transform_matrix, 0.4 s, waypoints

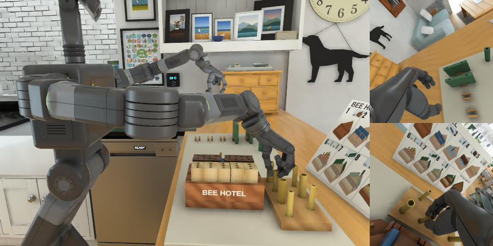R 614 -113 95, -1 0 -100, 100 0 -1, 6, tips 15 34 125, 22 54 125, 4 55 125, -10 40 66, -21 39 60. L 470 498 265, 1 0 -100, -94 -34 0, 44, tips 15 -17 125, 24 -76 126, 6 -76 125, -10 -40 67, -21 -39 60. Base. Camera 408 -805 404, -8 97 -23, 100 7 -2
right matrix: -0.005 1.000 -0.006 0.614 1.000 0.005 0.004 -0.113 0.004 -0.006 -1.000 0.095; gripper: 0.006; thumb: 0.015 0.034 0.125; index: 0.022 0.054 0.125; middle: 0.004 0.055 0.125; ring: -0.010 0.040 0.066; little: -0.021 0.039 0.060
left matrix: 0.337 -0.941 0.005 0.470 -0.942 -0.337 -0.001 0.498 0.003 -0.004 -1.000 0.265; gripper: 0.044; thumb: 0.015 -0.017 0.125; index: 0.024 -0.076 0.126; middle: 0.006 -0.076 0.125; ring: -0.010 -0.040 0.067; little: -0.021 -0.039 0.060
base: 0.000 0.000 0.000

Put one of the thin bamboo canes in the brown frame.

right matrix: -0.005 1.000 -0.006 0.614 1.000 0.005 0.004 -0.113 0.004 -0.006 -1.000 0.100; gripper: 0.000; thumb: 0.015 0.045 0.122; index: 0.021 0.048 0.123; middle: 0.004 0.052 0.124; ring: -0.009 0.040 0.066; little: -0.022 0.039 0.060
left index: 0.023 -0.076 0.126; middle: 0.006 -0.077 0.126; little: -0.022 -0.039 0.060
